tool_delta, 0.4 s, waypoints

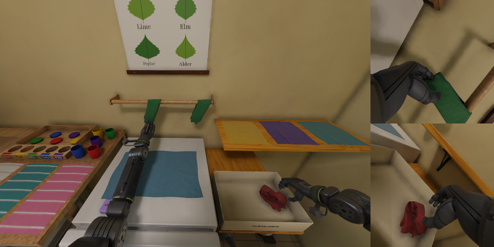R 437 536 297, -3 98 17, -18 -18 97, 36, tips 13 15 105, 18 63 105, 3 64 106, -11 64 102, -23 66 92. L -216 366 611, 19 -71 67, 17 -65 -74, 29, tips 12 -19 105, 18 -60 106, 3 -60 105, -10 -61 102, -24 -62 92. Base. Head 0 32. Camera 668, 0 53 85, 100 0 0

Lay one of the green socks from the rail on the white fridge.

R500500500500500500501t500500500i500499500m500500500r500501500l500500500 L501509507500500500501t500500500i500500500m500500500r500500500l500500500 B500500500
